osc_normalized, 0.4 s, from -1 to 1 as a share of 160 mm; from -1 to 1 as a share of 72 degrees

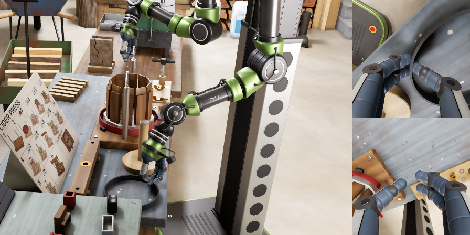R 301 -408 203, 0 0 -100, -68 -74 0, 14, tips 0 -16 145, 12 15 147, -12 15 147. L 391 248 20, 0 1 -100, 91 41 1, 0, tips 0 7 144, 12 -6 146, -12 -7 146. Base. Camera 838 1478 905, -35 -83 -44, -93 35 8

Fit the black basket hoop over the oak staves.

[0.000, 0.000, 0.000, 0.000, 0.000, 0.000, 0.78, 0.000, 0.000, 0.000, 0.000, 0.000, 0.000, 0.000, 0.000, 0.000, -0.013, -0.005, 0.018, 0.082, -0.180, -0.002, 0.99, 0.000, 0.000, 0.000, 0.000, 0.000, 0.000, 0.000, 0.000, 0.000, 0.000, 0.000, 0.000]
